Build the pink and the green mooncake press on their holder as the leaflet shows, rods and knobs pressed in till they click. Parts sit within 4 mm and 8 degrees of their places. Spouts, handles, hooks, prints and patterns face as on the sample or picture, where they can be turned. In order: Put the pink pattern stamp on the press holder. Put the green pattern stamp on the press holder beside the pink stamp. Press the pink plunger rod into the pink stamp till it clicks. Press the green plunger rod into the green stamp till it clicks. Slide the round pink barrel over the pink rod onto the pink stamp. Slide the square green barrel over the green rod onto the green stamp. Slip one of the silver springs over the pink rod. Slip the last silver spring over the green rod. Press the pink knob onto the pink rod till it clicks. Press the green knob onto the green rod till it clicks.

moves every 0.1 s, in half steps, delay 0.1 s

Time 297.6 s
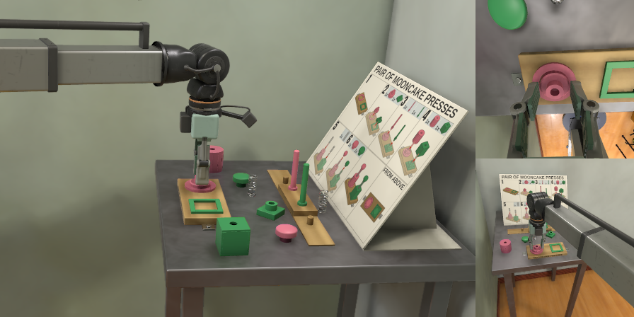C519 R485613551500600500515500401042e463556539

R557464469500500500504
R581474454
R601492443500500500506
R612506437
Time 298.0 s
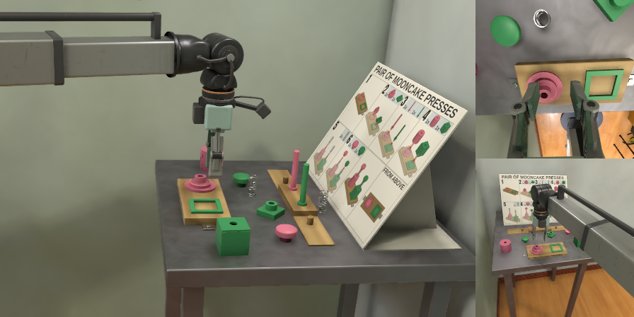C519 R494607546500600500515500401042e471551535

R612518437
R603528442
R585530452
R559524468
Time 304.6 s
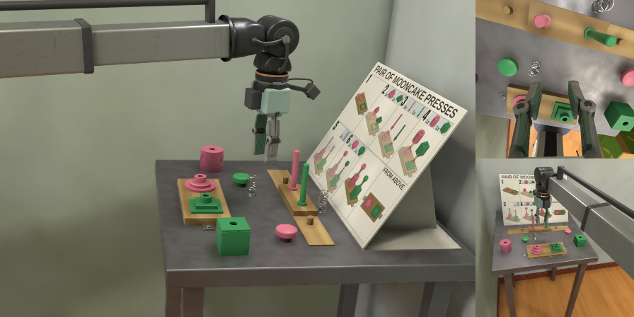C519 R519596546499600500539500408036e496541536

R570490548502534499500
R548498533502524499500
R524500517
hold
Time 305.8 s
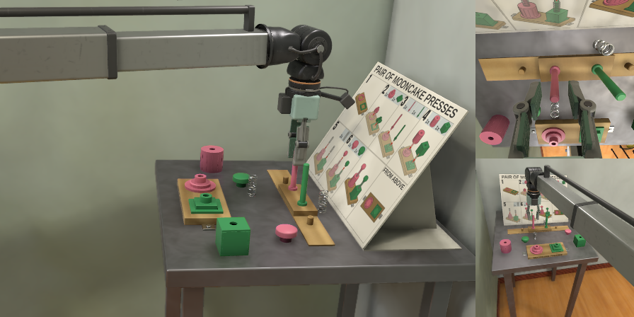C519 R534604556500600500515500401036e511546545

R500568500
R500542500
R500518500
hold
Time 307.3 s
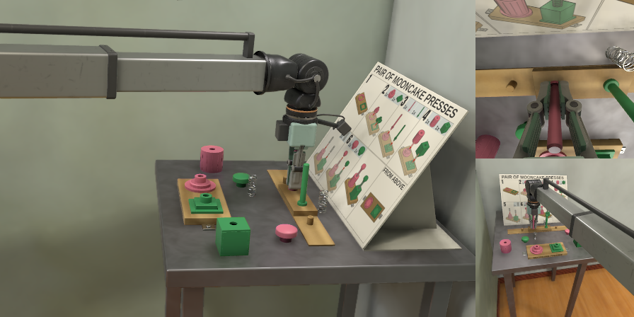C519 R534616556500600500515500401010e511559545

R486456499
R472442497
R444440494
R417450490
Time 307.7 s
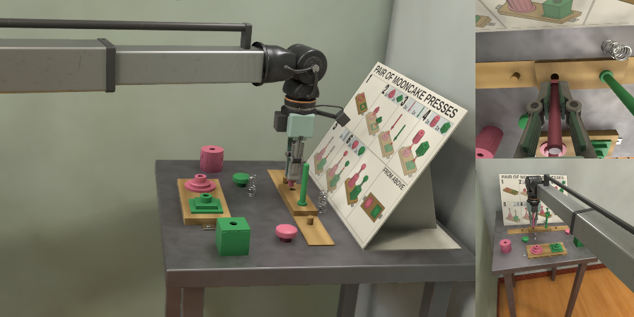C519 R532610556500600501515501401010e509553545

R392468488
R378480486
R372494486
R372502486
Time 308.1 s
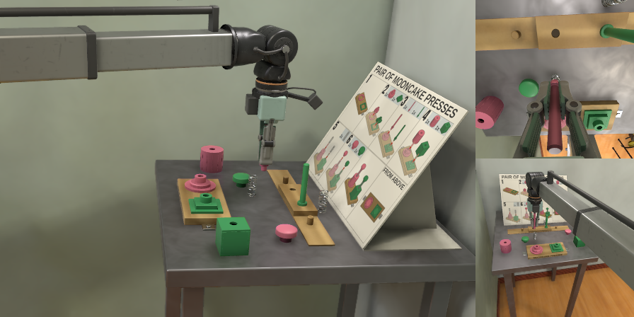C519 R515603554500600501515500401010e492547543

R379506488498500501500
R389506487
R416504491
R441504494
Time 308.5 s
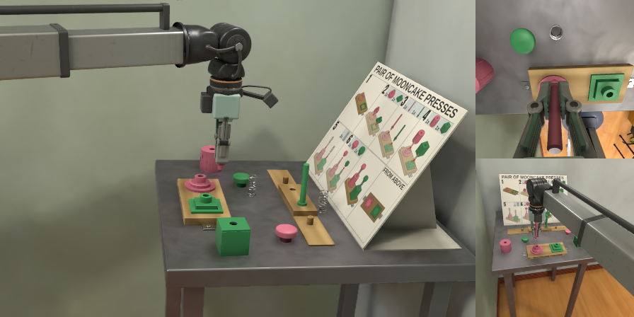C519 R493603552500600500515500401010e470547540

R470502498
R489502499
hold
hold
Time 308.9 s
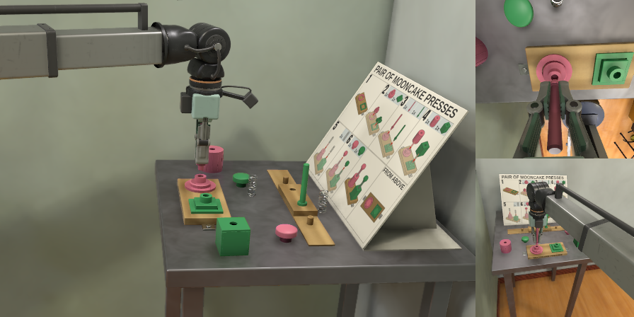C519 R485604551500600500515500401010e463548539

R500508500
R500514500
R500522500
R500526500
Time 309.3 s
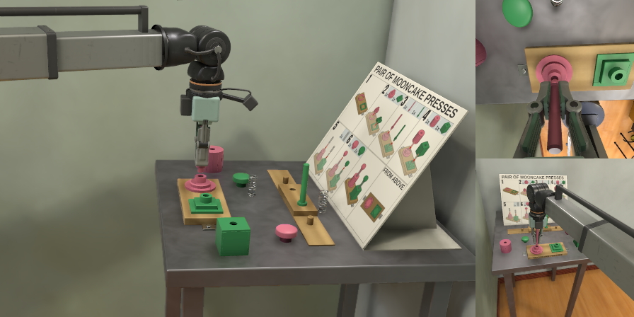C519 R485605551500600500515500401010e463549539

R500528500
R500528500
R500530500
R500532500
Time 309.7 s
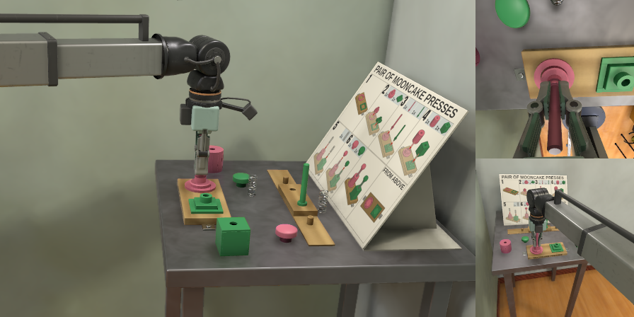C519 R485610551500600500515500401010e463553539

R499536498
R499540498
R499542498
hold
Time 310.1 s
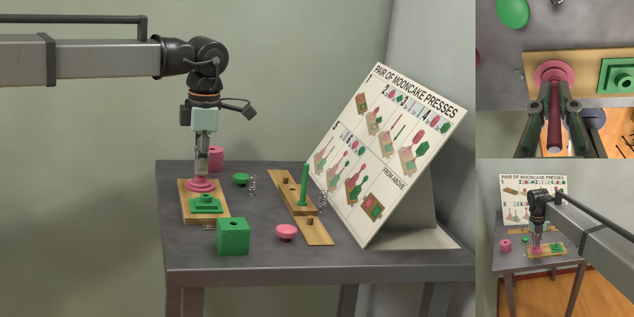C519 R485610551501600501515500401010e463554539

hold
R499530498
R499518498
R499506498
R499496498
R499494498
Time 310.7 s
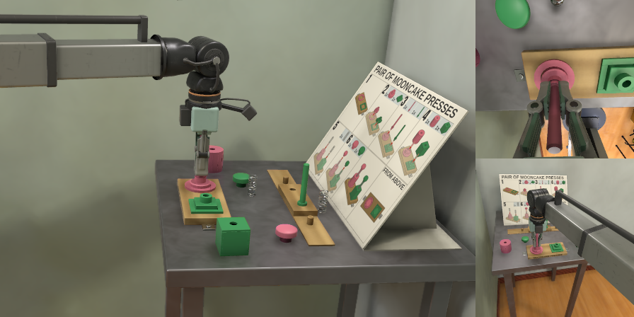C519 R485610551501600500515500401010e463553539

hold
hold
hold
hold
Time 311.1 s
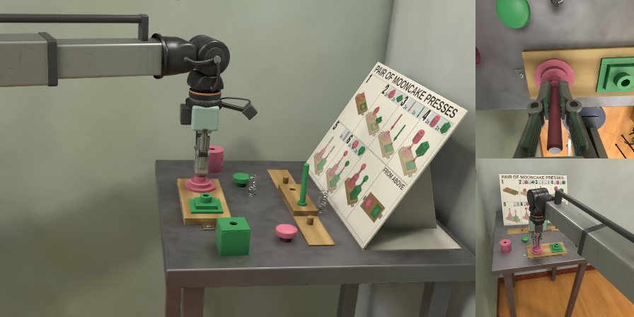C519 R485609551500600500515500401010e463553539

R499500498
R499502498500500500519
hold
hold
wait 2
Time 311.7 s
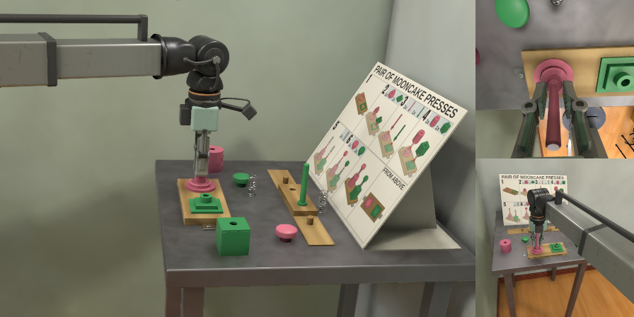C519 R485610551500600500515500401029e463553539

hold
R501498502
R501490502
R500476500
R500450500
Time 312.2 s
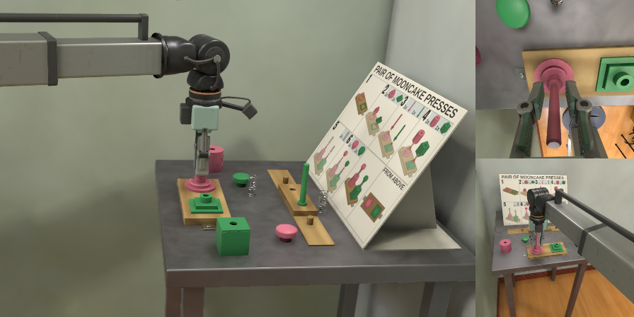C519 R485609551500600500515500401029e463552539

R502426499
R509402498
R516394495
R535402492
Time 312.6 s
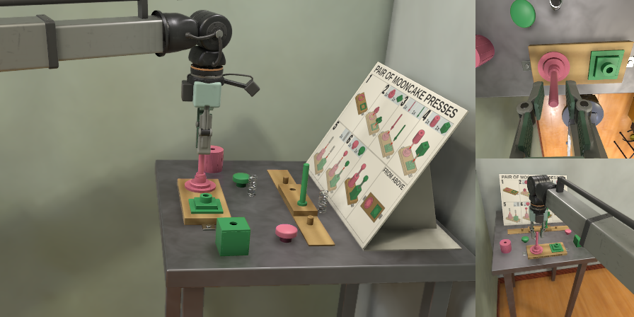C519 R486595551500600500515500401029e463542539

R555424486500500500504
R582460480
R601492472498500501506
R616518468
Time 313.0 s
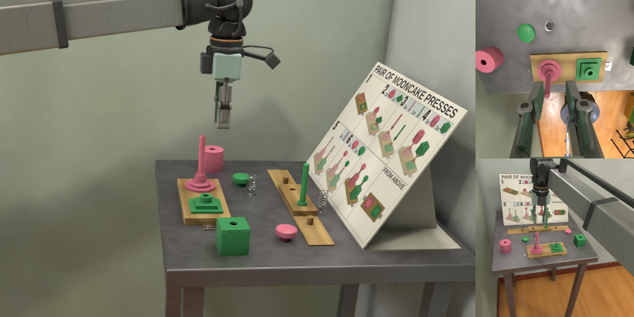C519 R496583548500600500515500401032e472529537

R620532467500500500500
R623536467
R620534467
R614534469
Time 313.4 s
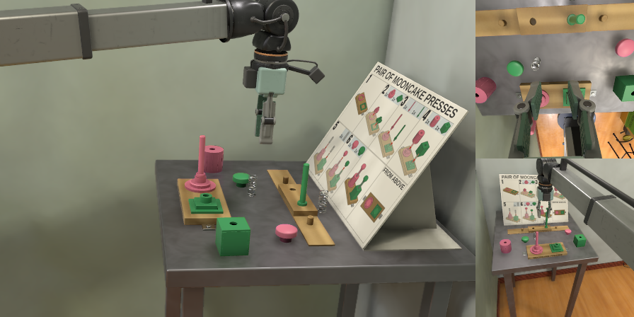C519 R518588542500600500515500401035e492533533

R601530472
R576522479
R551514487
R526508494
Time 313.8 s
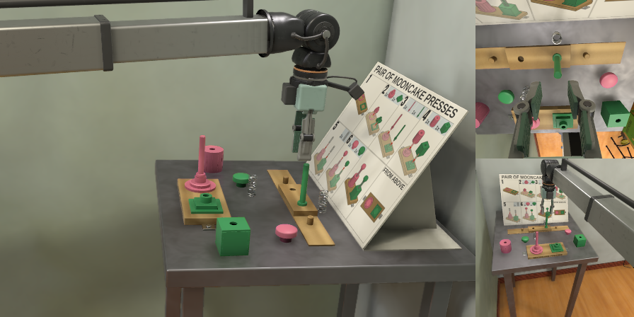C519 R535593537500600500515500401035e510537529

hold
hold
hold
R500512500
R500530500
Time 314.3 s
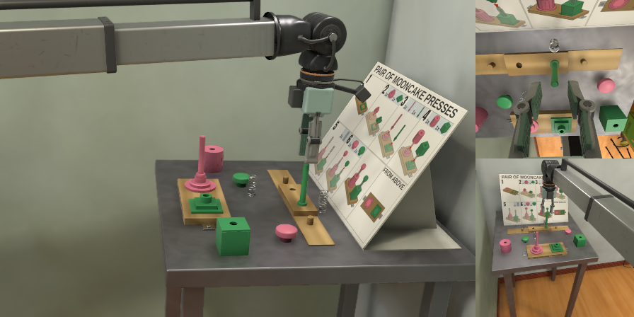C519 R537593536500600500515500401035e513538528

R500558500
R500582500
R500594500
R500592500
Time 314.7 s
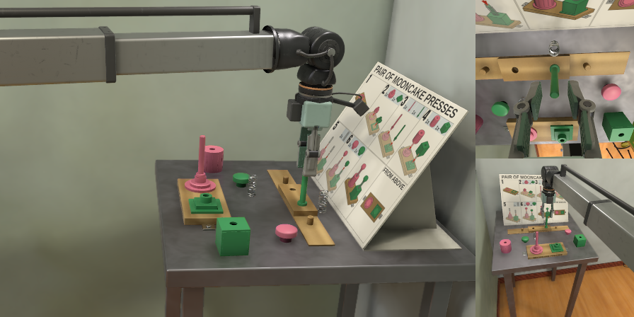C519 R537602536500600500515500401035e513546528

R500568500
R500542500
R500518500
hold
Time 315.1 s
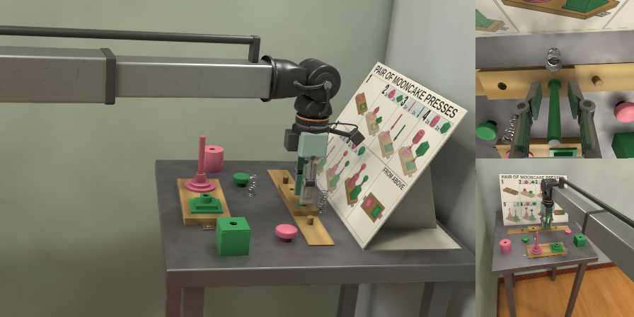C519 R537615536500600500515500401035e513558528

hold
hold
R500500500500500500464
hold
hold
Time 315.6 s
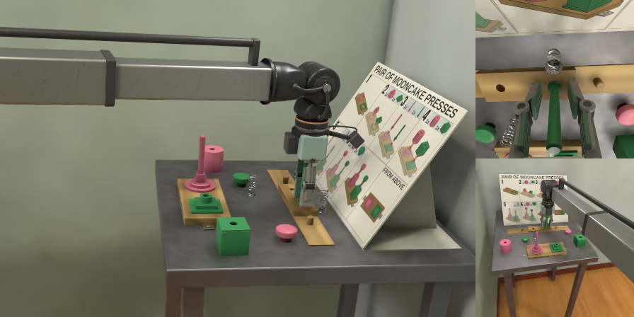C519 R537616536500600500515500401035e513559528

hold
hold
hold
R500498500
R500490500
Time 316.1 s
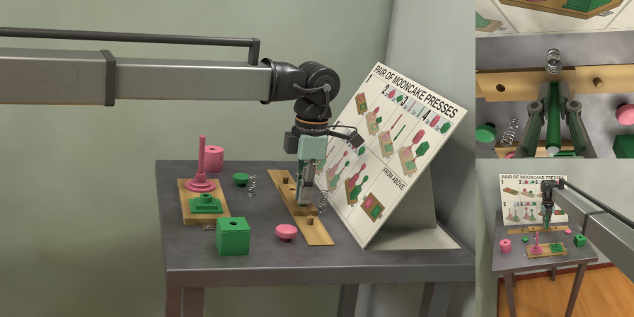C519 R537616536500600500515500401010e513559528

R497476500
R487460497
R471450493
R443452487
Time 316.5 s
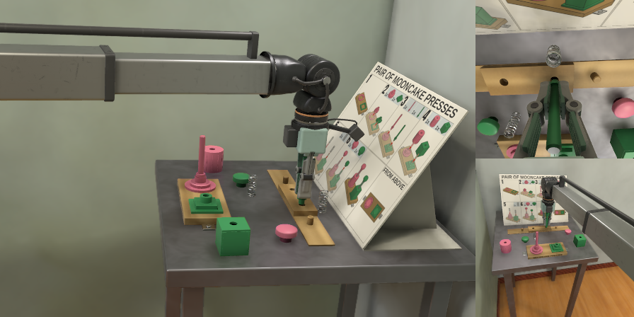C519 R536612536500600500515500401010e513556528

R415464481
R393478476
R379486472
R374490472
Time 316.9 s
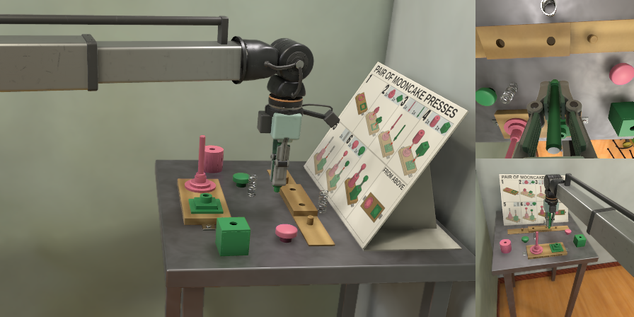C519 R521605533500600500515500401010e499549525

R372494473
R380494474
R393496476
R420496480
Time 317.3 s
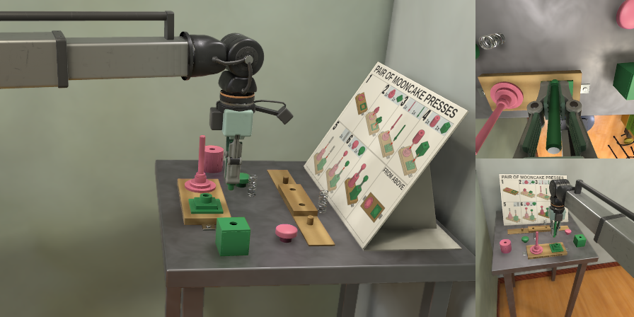C519 R498604528500600500515500401010e477548520

R446498487
R474498493
hold
hold
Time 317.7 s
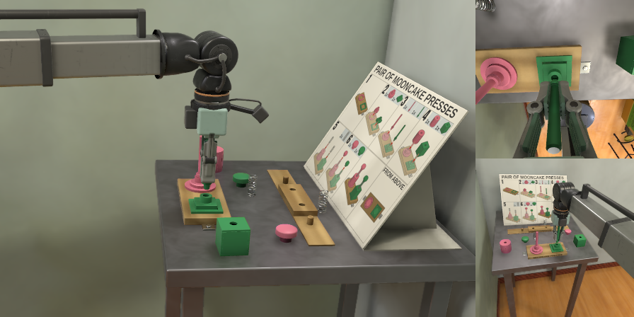C519 R489604526500600500515500401010e466548517

hold
R500508500
R500516500
R500524500
R500526500
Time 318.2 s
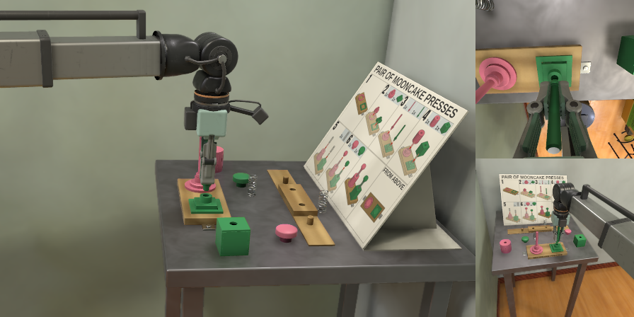C519 R489605526500600500515500401010e465549517

R500528500
R500528500
R500530500
R500530500
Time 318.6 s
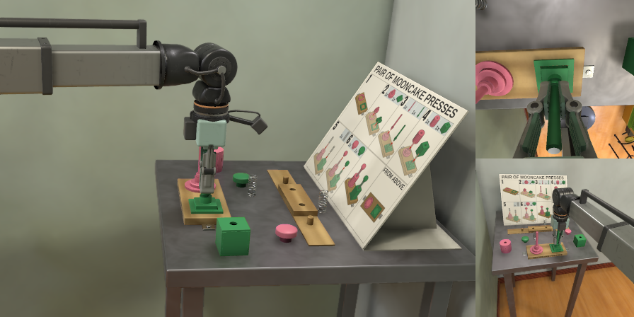C519 R489610526500600500515500401010e465553517

R500536500
R500540500
R500542500
R504506502500500500500
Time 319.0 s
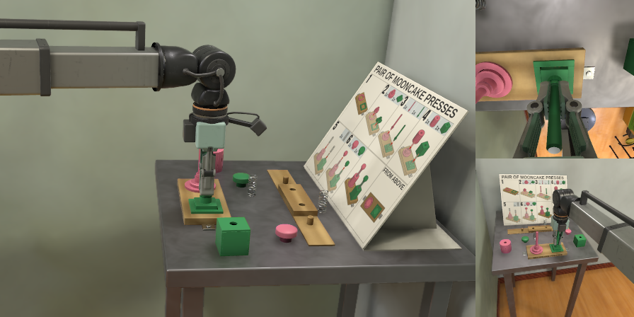C519 R489610526501600500515500401010e466554517

hold
hold
hold
hold
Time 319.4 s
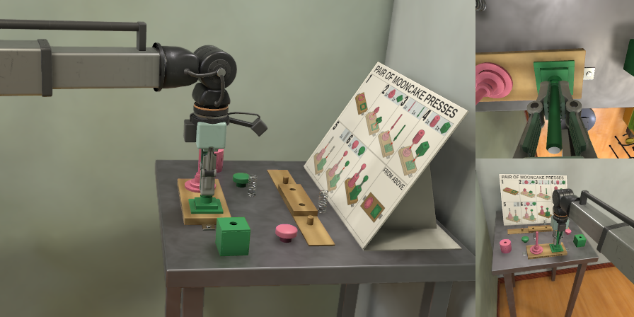C519 R489610526501600500515500401010e465553517

R503504500
R501502502
R500500500
R500498500500500500500
R500494500498500501500
hold
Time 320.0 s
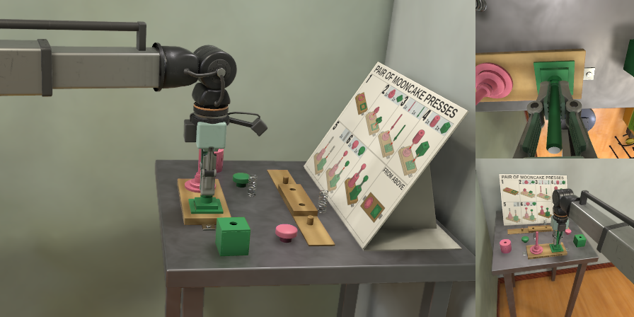C519 R489610526501600500515500401010e465553517

hold
hold
R500502500
R498506501500500500519
hold
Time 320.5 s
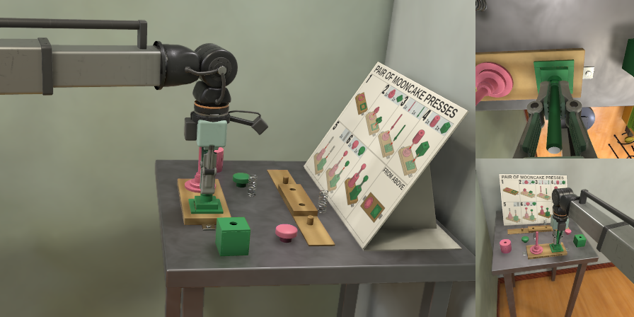C519 R489609526500600500515500401010e466553517

hold
hold
hold
hold
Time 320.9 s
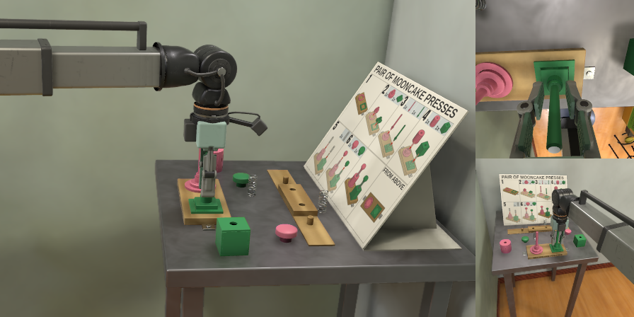C519 R489610526500600500515500401029e465553517

R502498499
R502488499
R500472500
R498446501
R500420503
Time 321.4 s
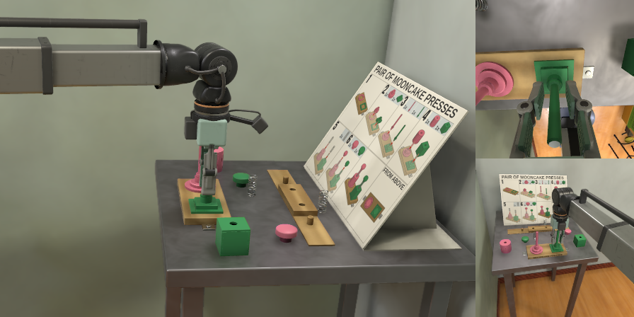C519 R489608526500600500515500401029e466551517

R501398507
R501388517500500500507
R500400538
R499422562500500500525
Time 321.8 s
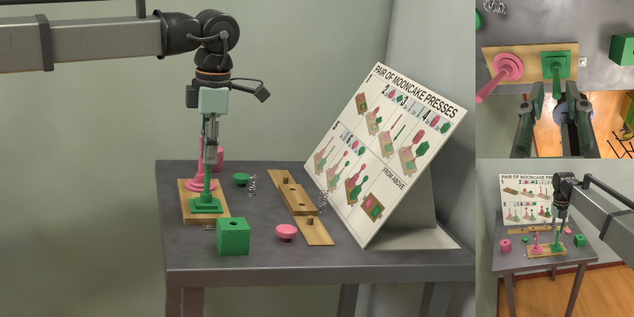C519 R489592527500600500515500401029e466537518

R501460592
R500492614500500500521
R501516628
R501528631501500502509
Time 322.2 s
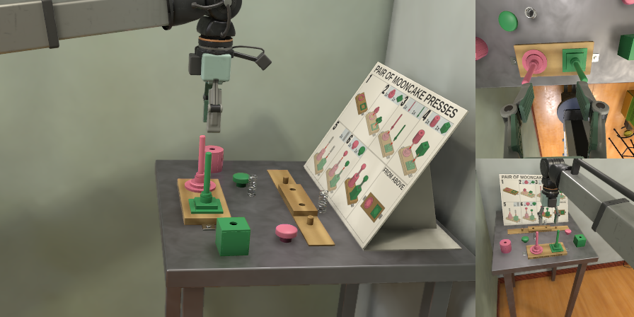C519 R489582542500600500515500401065e467529531

R500538629
R500548624
R500562617500500500500
R499576607
